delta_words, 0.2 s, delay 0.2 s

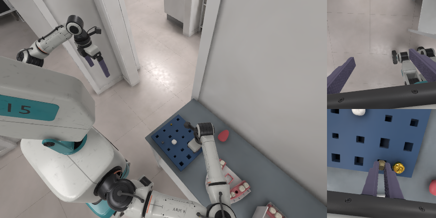R 134 876 264, 0 100 0, 76 0 65, 13. L -397 642 656, 0 100 0, 79 0 -62, 128. Base. Camera 1786, -5 86 51, 100 5 0

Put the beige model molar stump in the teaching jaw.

R right 5 up 44 near 7 cw 11 close 4 L right 0 B500500500
